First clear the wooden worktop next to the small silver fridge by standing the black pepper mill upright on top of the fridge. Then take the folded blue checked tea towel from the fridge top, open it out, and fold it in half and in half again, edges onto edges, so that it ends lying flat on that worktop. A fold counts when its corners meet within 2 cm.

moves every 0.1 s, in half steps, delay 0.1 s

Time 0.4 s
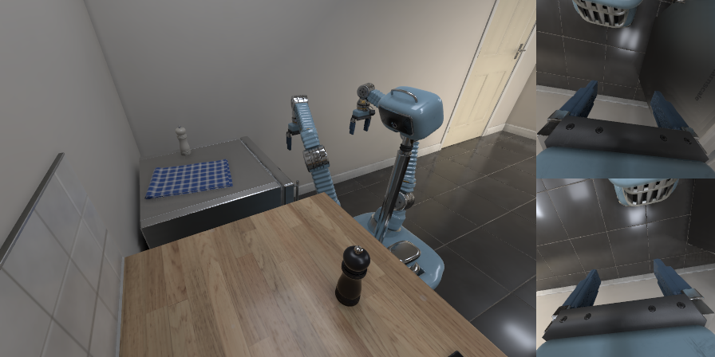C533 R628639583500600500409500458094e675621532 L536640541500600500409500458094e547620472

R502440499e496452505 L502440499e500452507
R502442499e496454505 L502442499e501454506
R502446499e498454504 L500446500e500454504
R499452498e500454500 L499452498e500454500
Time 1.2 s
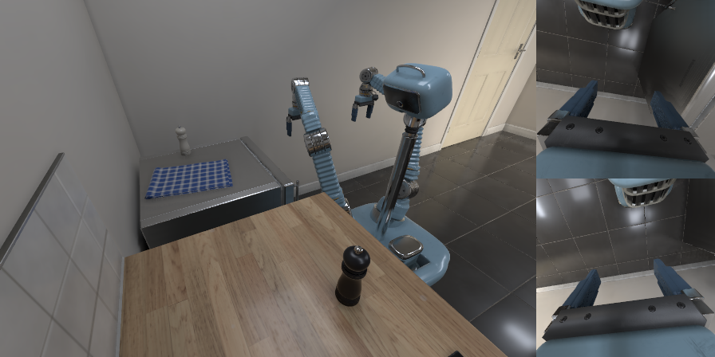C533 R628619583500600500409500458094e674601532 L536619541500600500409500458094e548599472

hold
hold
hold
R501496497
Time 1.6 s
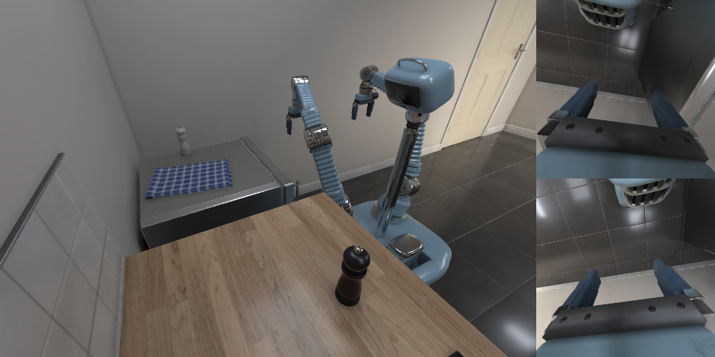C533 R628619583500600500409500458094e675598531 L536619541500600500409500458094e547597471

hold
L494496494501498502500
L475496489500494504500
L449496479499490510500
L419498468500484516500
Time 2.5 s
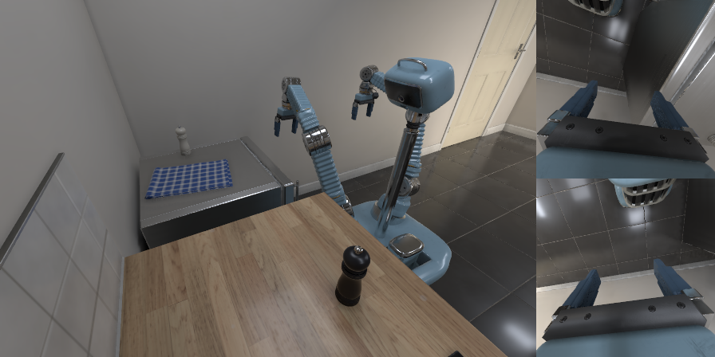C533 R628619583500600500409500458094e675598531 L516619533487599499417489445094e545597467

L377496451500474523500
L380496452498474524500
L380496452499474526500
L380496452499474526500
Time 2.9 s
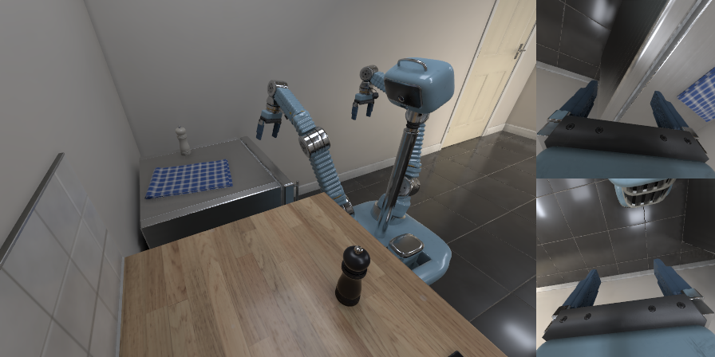C533 R628619583500600500409500458094e675598531 L492619525473596495430477432094e543598465

L380496449501476525500
L381496446498474524500
L384494440499474526500
L389494432497472527500
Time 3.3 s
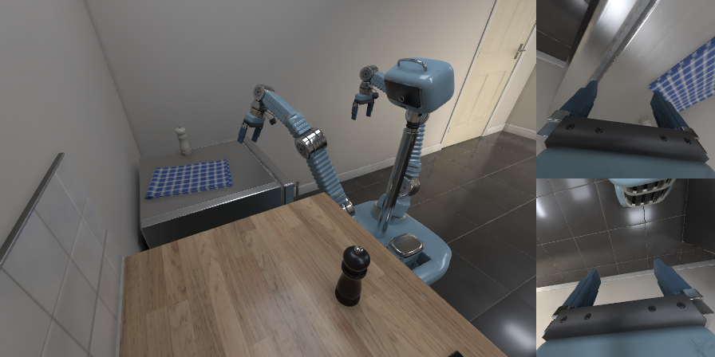C533 R628619583500600500409500458094e675598531 L469619515460591489447467422094e539600466

L398492420497472527500
L408492410495472528500
L423492399495472528500
L437490387493472527500
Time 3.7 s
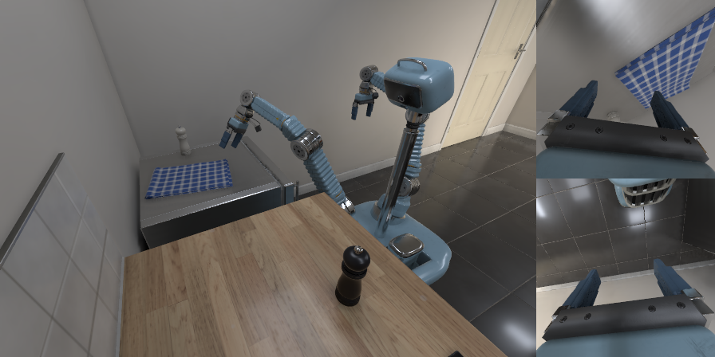C533 R628619583500600500409500458094e675598531 L449618500449583478469458415094e536601466

L450488381493472527500
L465488375492472526500
L480488373492474523500
L494488370491476521500
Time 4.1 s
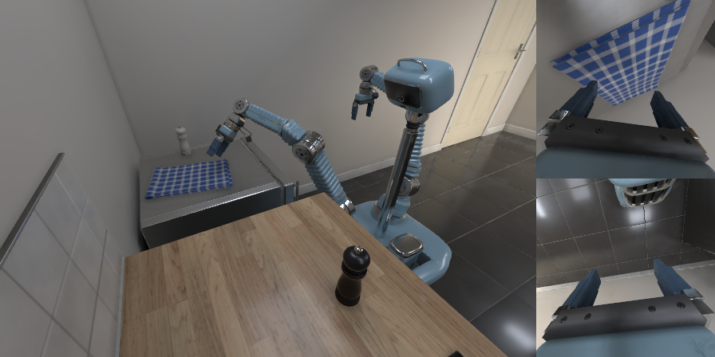C533 R628619583500600500409500458094e675598531 L438617478440572464493450413094e537600458

L502486372491478521500
L506486371491478521500
L507488373490478519500
L508488370490478519500
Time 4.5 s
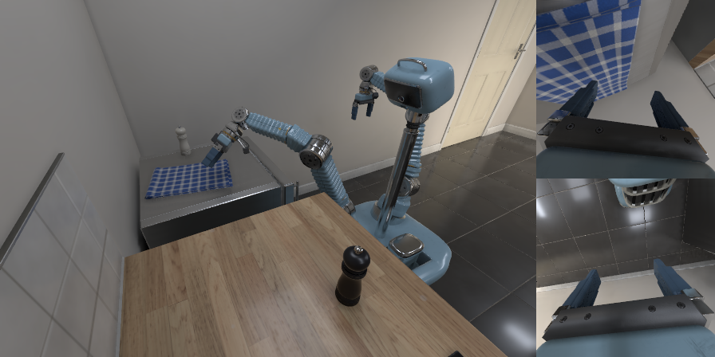C533 R628618583500600500409500458094e675598531 L438615453438561451513446417094e543599446

L508488370490478519500
L508486370492478518500
L511486371492478518500
L515486371490478519500
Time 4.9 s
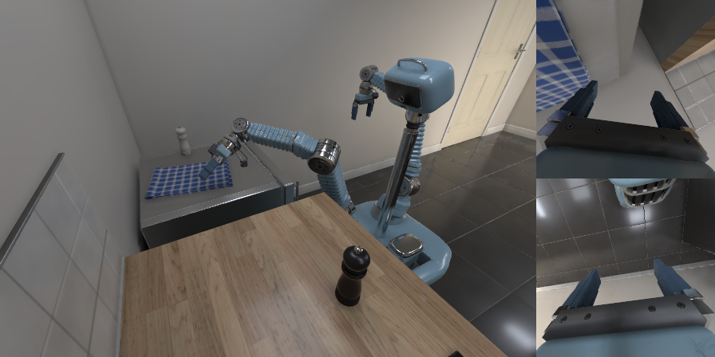C533 R628619583500600500409500458094e675598531 L439614428439550438532444423094e548599436

L522486374490478519500
L532486375493476520500
L544486380496476521500e534506462
L557484386496476521500
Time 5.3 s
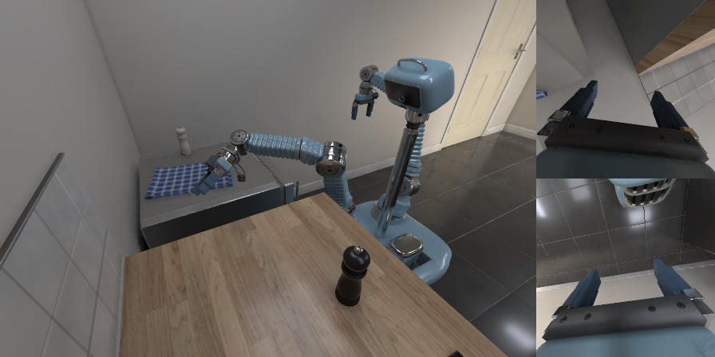C533 R628619583500600500409500458094e675598531 L442612404443538427550446433094e553599431

L570484393497478523500
L583482404499478522500
L595484413500480521500
L605484425502480520500
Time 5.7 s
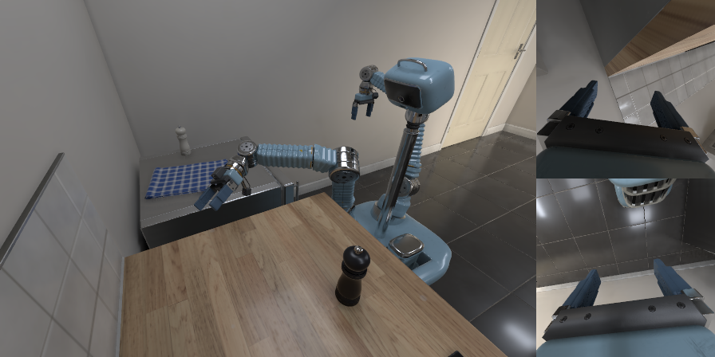C533 R628619583500600500409500458094e675598532 L454609383450529418567453442094e563600423

L612484435504482519500
L618484448507482519500e591522466
L619484454506484518500e591526470
L619484459506484518500e593528476
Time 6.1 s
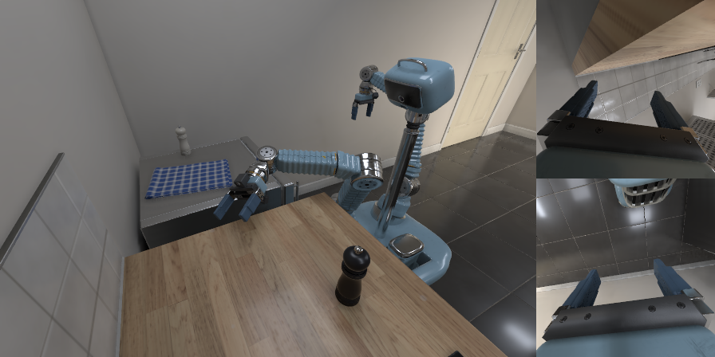C533 R628619583500600500409500458094e675599532 L475607370457525413579464450094e579603416

L620484460506484518500
L622486459507484517500
L623490457505486516500
L623486457503488517500
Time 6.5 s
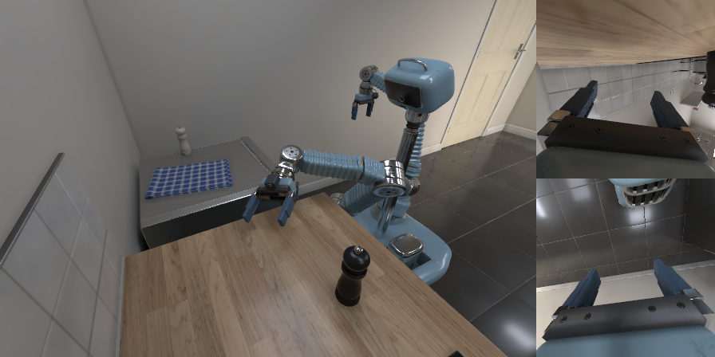C533 R628619583500600500409500458094e675598532 L498604363464525410588476459094e596608413

L620486460505488516500
L620486460507486517500e580546502
L620486460507486517500
L618488457506486518500
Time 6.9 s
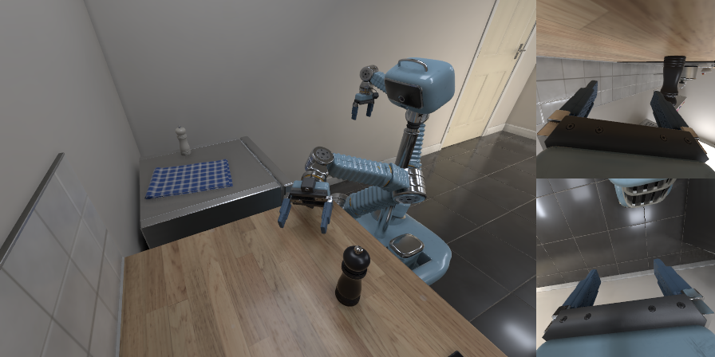C533 R628619583500600500409500458094e675598532 L521602355469524408593488465094e614617413

L603492447505486516500
L569498428504490511500
L534506418504492507500
L507508429
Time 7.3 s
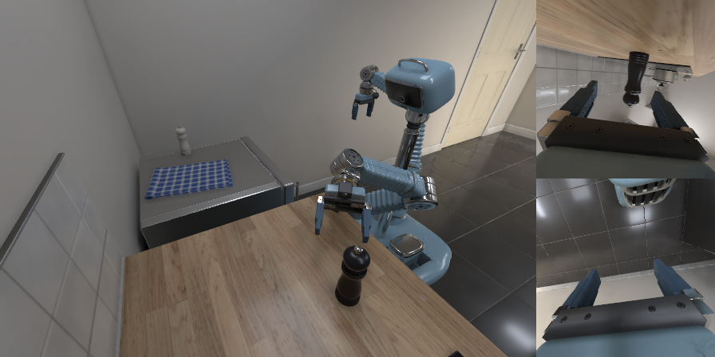C533 R628619583500600500409500458094e675599532 L541601345474524406596499473094e625625414

L495506452e488510475
L493502476e492508482
Le498504492
hold
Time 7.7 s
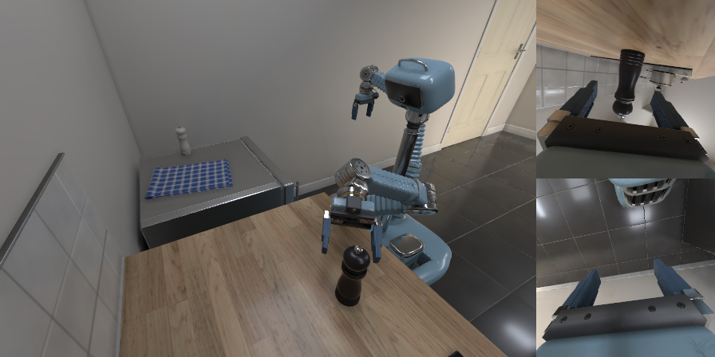C533 R628618583500600500409500458094e675598532 L542602334475525406597500475094e623627409

hold
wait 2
L498496501
hold
hold
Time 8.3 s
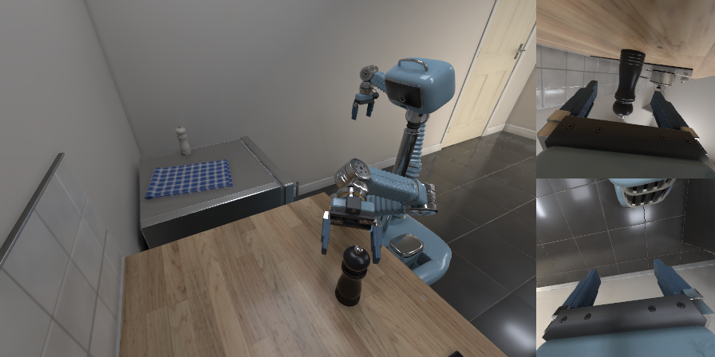C533 R628618583500600500409500458094e675598531 L541602334476525406597500475094e622626409

hold
L499500482
L496502465
L493504451
L490504446
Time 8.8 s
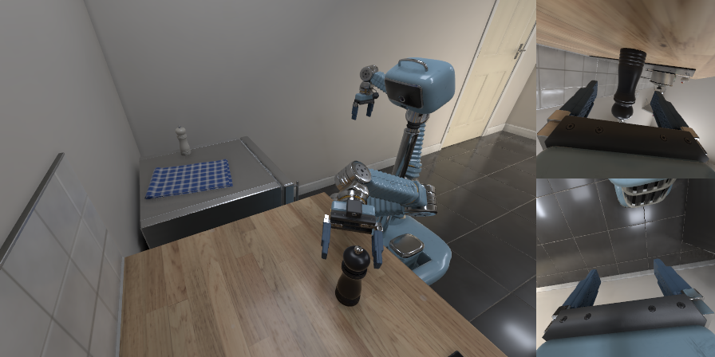C533 R628618583500600500409500458094e675598531 L541603330475525406597500475094e621627408

L489502444
L487502445
L488500451
L491498461
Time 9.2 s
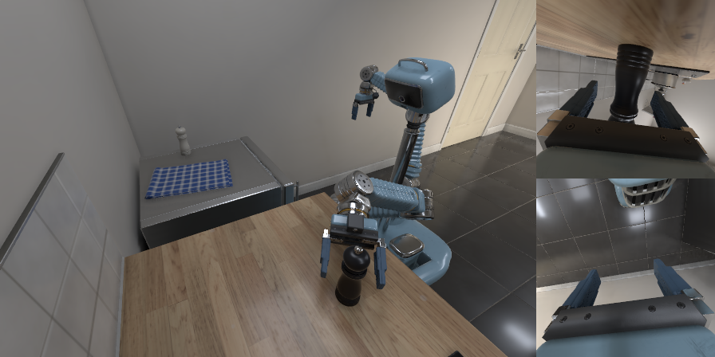C533 R628618583500600500409500458094e675598531 L538604320475525406597500475094e617627404

L494498478
hold
hold
L502498499500498500460
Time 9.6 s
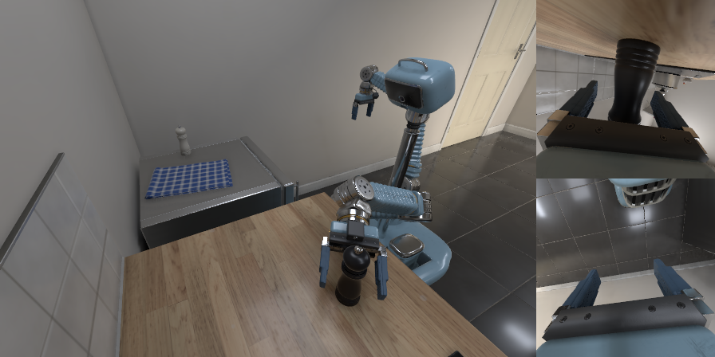C533 R628618583500600500409500458094e675598531 L537604316476525406597500475094e614628401

L502498499500498500460
L500498500500500500460
L500498500500500500460
L500498500500500500460
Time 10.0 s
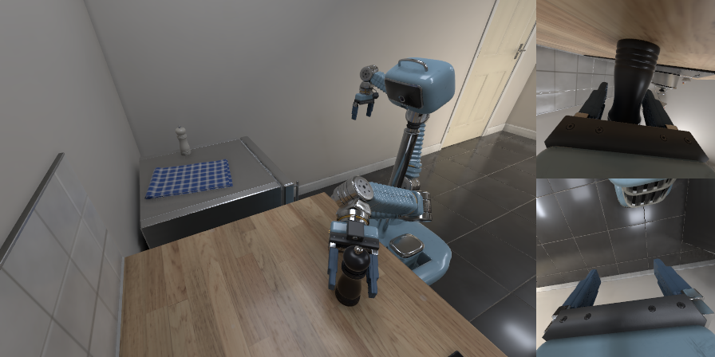C533 R628618583500600500409500458094e675598531 L537604316476525406597500475050e614627401

L500498500500500500460
L500498500500500500490
L500498500500500500490
L500498500500500500490
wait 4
L502478508
L503456517
L503424533500502500500e483474514
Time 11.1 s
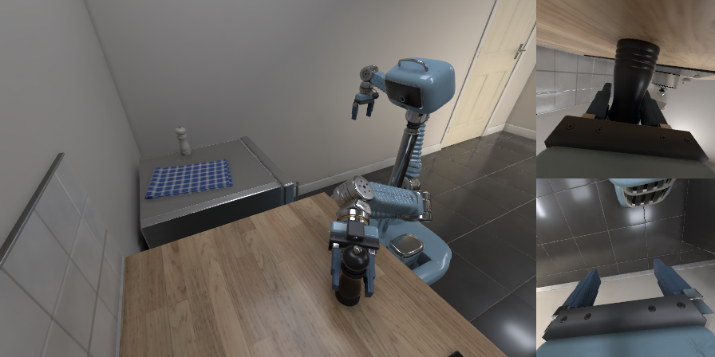C533 R628618583500600500409500458094e675598531 L537603316476525406597500475049e614627402

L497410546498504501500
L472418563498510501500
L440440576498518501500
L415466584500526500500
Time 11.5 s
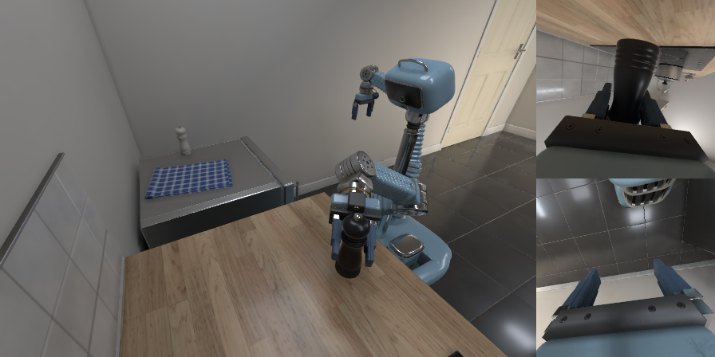C533 R628618583500600500409500458094e675599532 L536589324473524407596500472049e611621405

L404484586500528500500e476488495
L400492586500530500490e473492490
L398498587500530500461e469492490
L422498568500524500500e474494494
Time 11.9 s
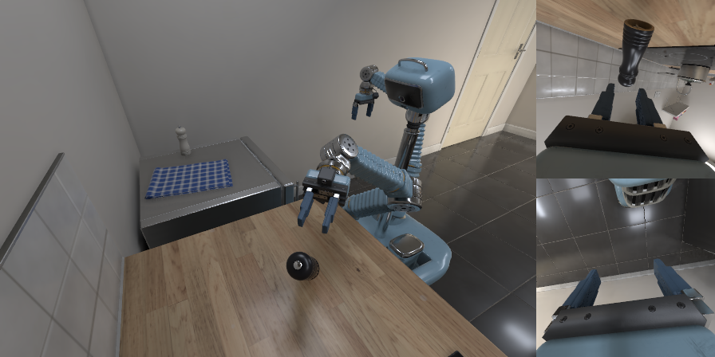C533 R628618583500600500409500458094e675598531 L519584340457524413590500456038e606618405

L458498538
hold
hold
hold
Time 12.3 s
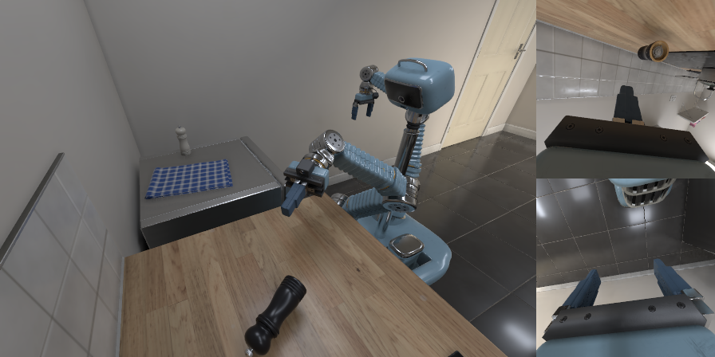C533 R628618583500600500409500458094e675599532 L508584349449524418585500447000e603617405

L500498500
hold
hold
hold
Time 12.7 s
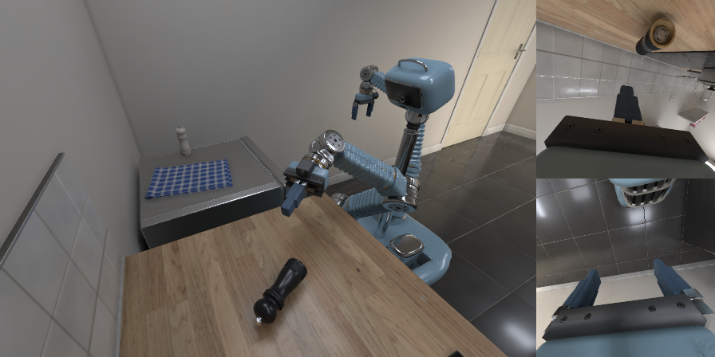C533 R628618583500600500409500458094e675599532 L508584350448524418585500447000e603617405

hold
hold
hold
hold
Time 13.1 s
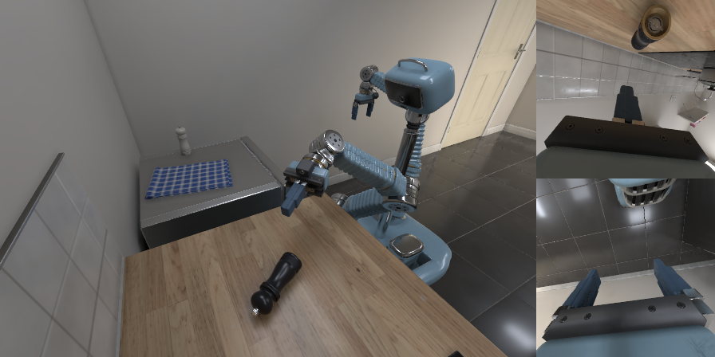C533 R628618583500600500409500458094e675599532 L508584350448524418585500447000e603617405

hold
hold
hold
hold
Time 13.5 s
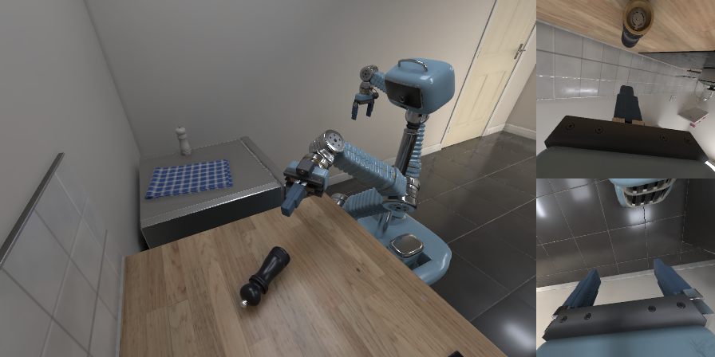C533 R628618583500600500409500458094e675599532 L508584350448524418585500447000e603617405

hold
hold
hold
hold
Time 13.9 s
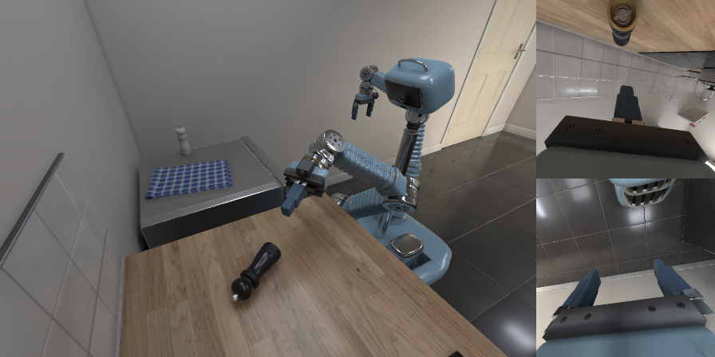C533 R628618583500600500409500458094e675599532 L508584350448524418585500447000e603617405

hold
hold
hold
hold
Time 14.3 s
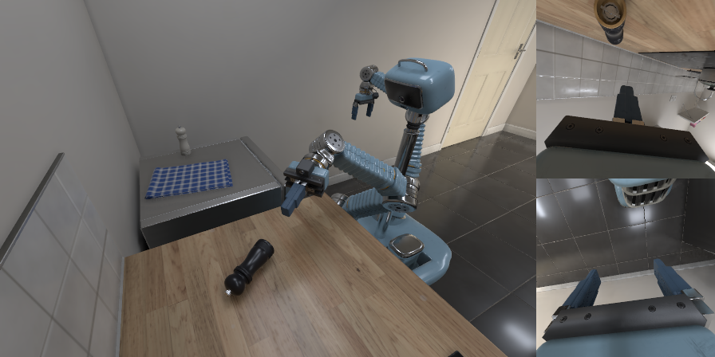C533 R628618583500600500409500458094e675599532 L508584350448524418585500447000e603617405

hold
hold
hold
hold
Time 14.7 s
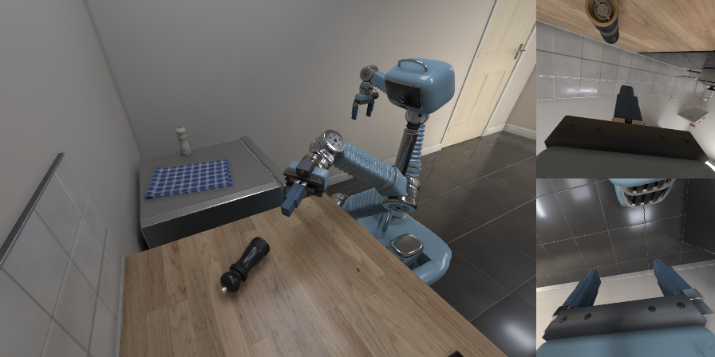C533 R628618583500600500409500458094e675599532 L508584350448524418585500447000e603617405

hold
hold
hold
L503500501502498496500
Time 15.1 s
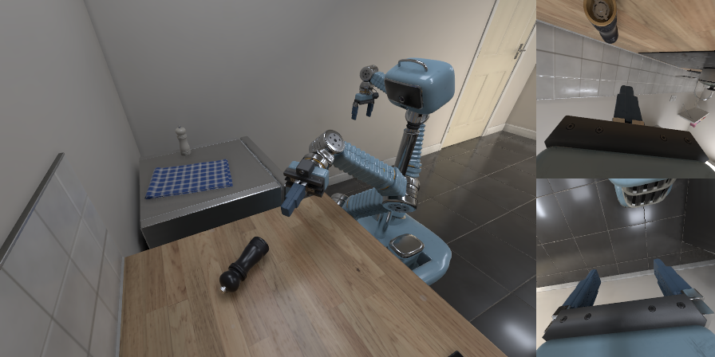C533 R628618583500600500409500458094e675599532 L508584350448524418585500447000e603617405

L504504502507496492500e496482521
L506508506510496485500e493468536
L508514507512494481500e490460547
L510518510517492478500e482454557
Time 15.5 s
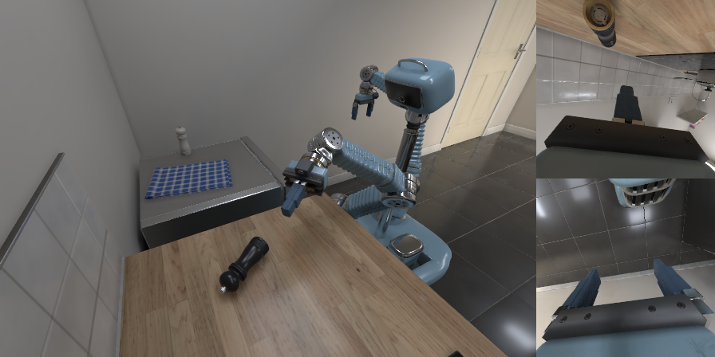C533 R628618583500600500409500458094e675599532 L509585350451529418586498448000e602614408

L511520515521490476500e474450566
L511522519524490474500e461446573
L508522521527490475500e450446577
L502522524529490478500e436450581
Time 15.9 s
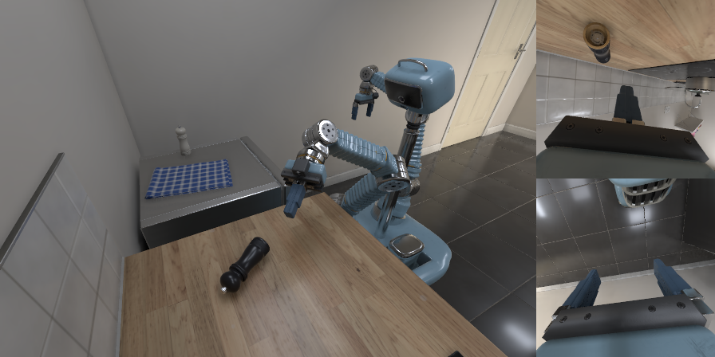C533 R628619583500600500409500458094e675599532 L511590353462547420588491453000e597605420

L496522525530490480500e423456579
L487522526530492485500e412464572
L478520522530494487500e402472562
L470518515528496493500e396484548
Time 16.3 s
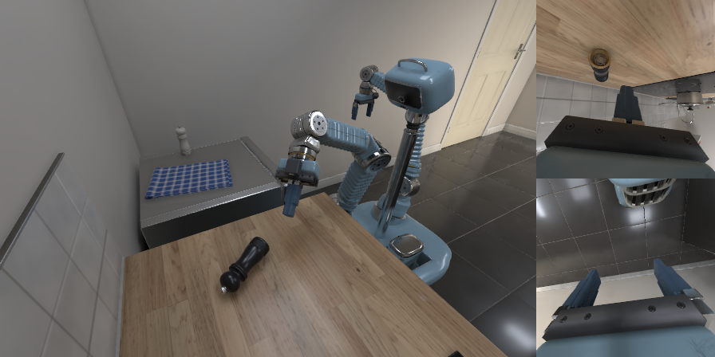C533 R628618583500600500409500458094e675599532 L510594357474566429589487456000e583596435

L462516506524498498500e395496533
L454516497519500501500e395506519
L449514488515502503500e401514504
L449514479512506505500e407518491
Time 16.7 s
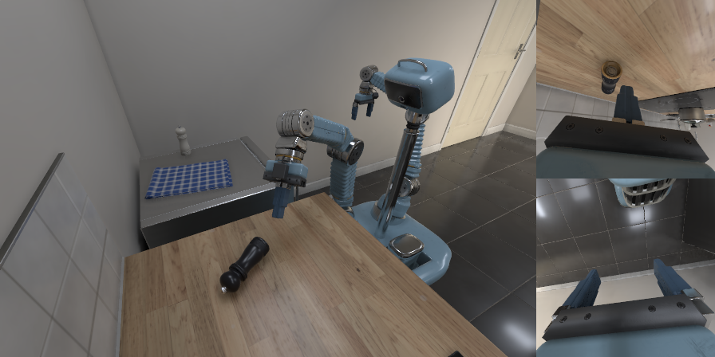C533 R628619583500600500409500458094e675599532 L503598359478577440590491456000e563594443

L452514470510508506500e419522480
L458514464506508506500e433526472
L463514464503508505500
L468512465501508506500
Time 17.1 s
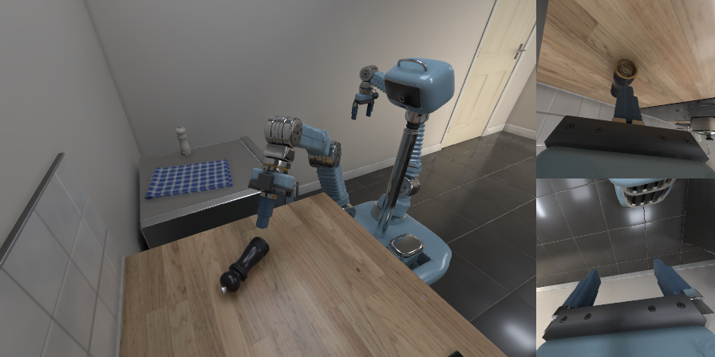C533 R628619583500600500409500458094e675598531 L494601354474580447588497452000e547599439

L475510468500508504500
L482508473500508504500
L489506481
L497500488
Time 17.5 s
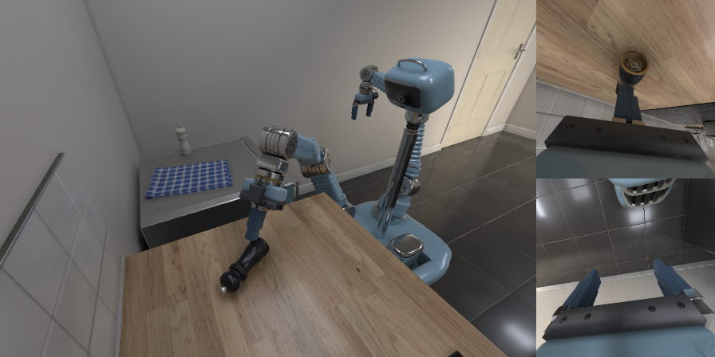C533 R628618583500600500409500458094e675599532 L488604348469580449585499448000e539603434

L499498494
hold
hold
hold
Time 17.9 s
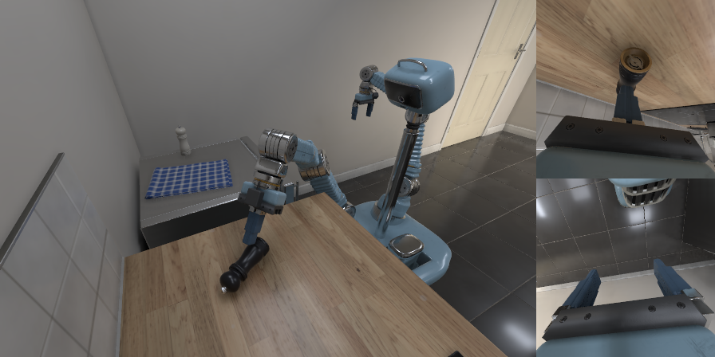C533 R628619583500600500409500458094e675599532 L487605347468580449585500447000e538604432

hold
hold
L504496500
L506496499
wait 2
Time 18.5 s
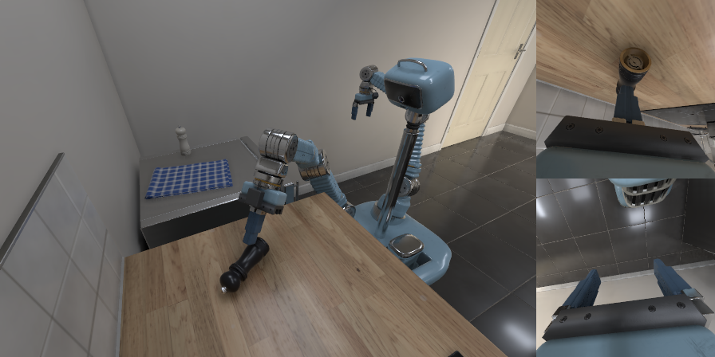C533 R628619583500600500409500458094e675599532 L488604347468580449585500447000e538604433

hold
L503496501500500500540
L503496501500500500540
L502496499500502500540
L502496499500500500540
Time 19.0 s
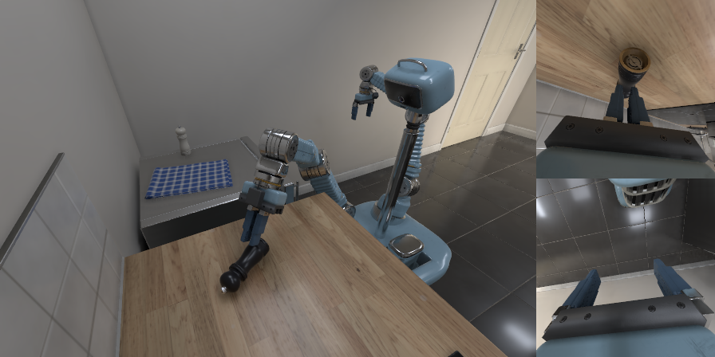C533 R628619583500600500409500458094e675599532 L488604347468580449585500447020e538604433

L502498499500500500540
L503498501500500500540
L503496498500500500530
L502496499
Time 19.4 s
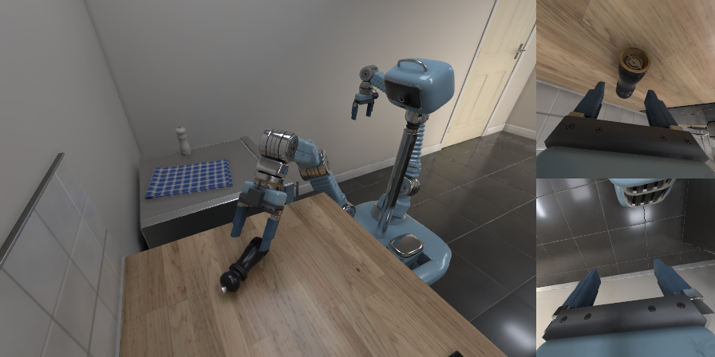C533 R628618583500600500409500458094e675599532 L488604347468580449585500447078e538604433

hold
L503498501
L503500498
L498514489
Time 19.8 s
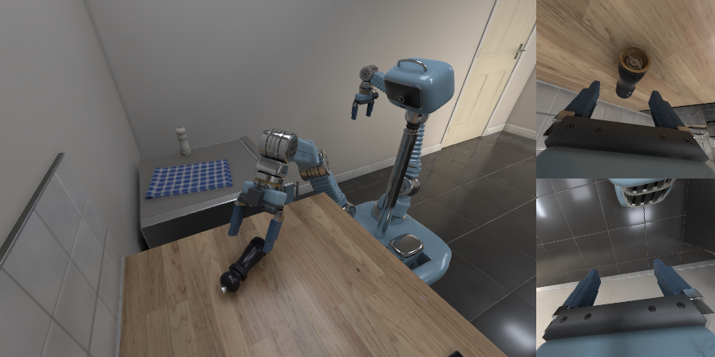C533 R628619583500600500409500458094e675599532 L488604346468580449585500447086e538604433

L493530481
L491544473
L490548471
L491544473
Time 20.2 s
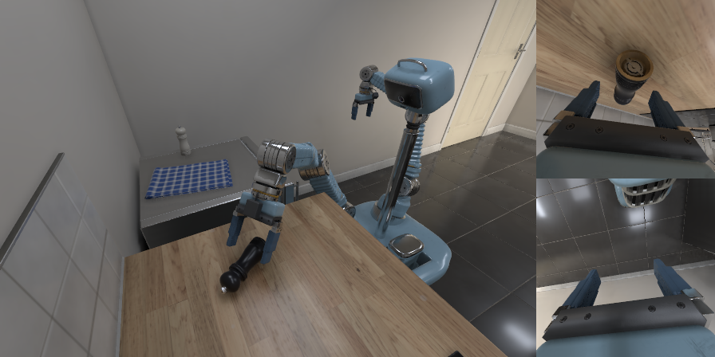C533 R628619583500600500409500458094e675599532 L486611343468580449585500447086e538604433

L493536476500500500460
L498520485500500500460
L501506495501502502460
L503496501501502502460
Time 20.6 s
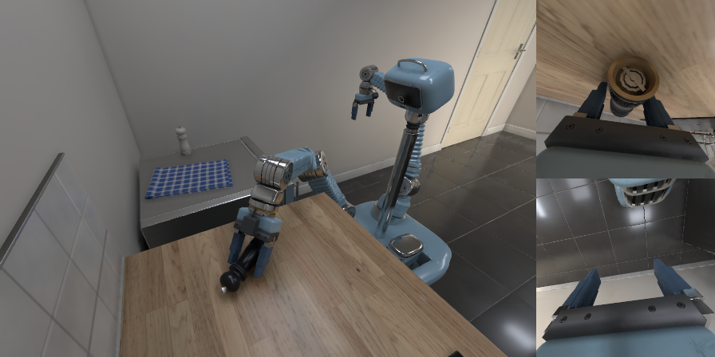C533 R628618583500600500409500458094e675599532 L484618339468580449585499447057e537605432

L503494501500500500460
L502496499500500500490
L502496499500500500490
L503496501500500500490
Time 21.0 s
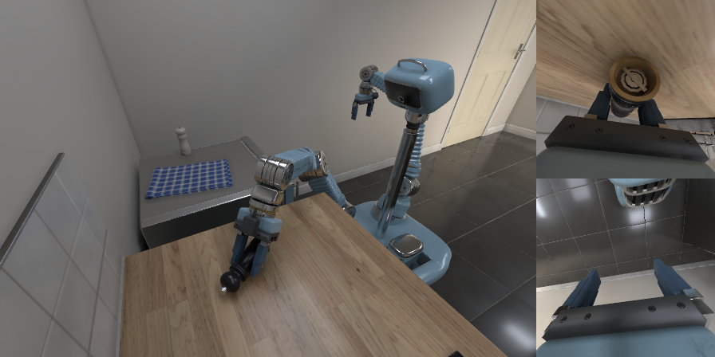C533 R628618583500600500409500458094e675599532 L484618339468580450584500446046e537605432

L503496501
hold
hold
L511486512
L525476527
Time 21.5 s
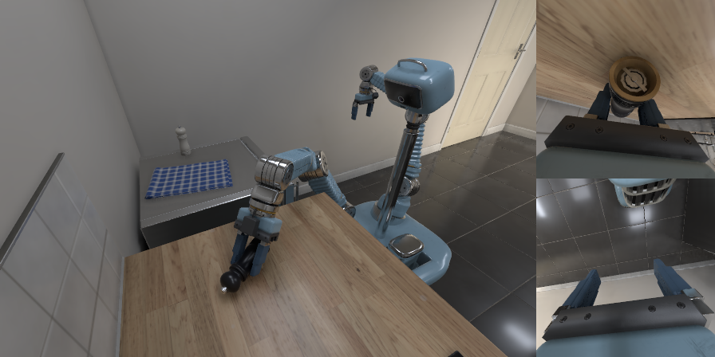C533 R628618583500600500409500458094e675599532 L484618339468580449584500446046e537605432

L546476547
L566484561501502502500e600448560
L580492574501504502500e619450570
L586492577500504500500
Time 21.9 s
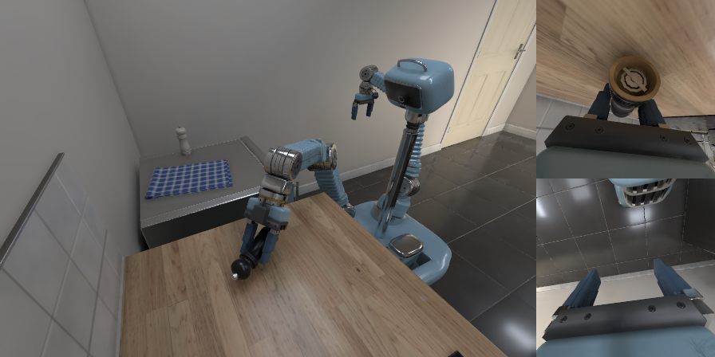C533 R628618583500600500409500458094e675599532 L492615347467580450584500446046e548598440

L587496579
L588496576502504499500
L588496576502504499500
L586498577502504499500
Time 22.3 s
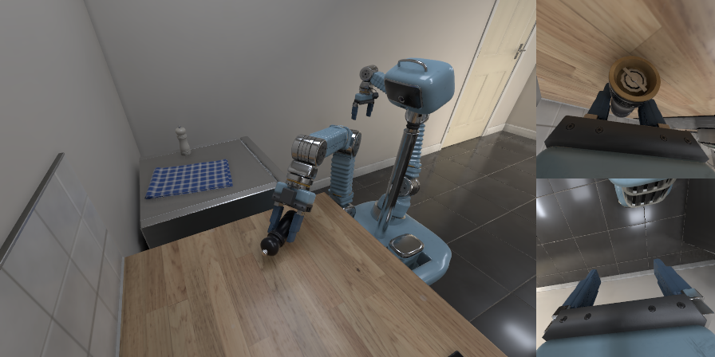C533 R628619583500600500409500458094e675599532 L510614363466579450582500443046e575592457

L579500572
L568506562502502499500e560512560
L548512544
L530516529503502501512
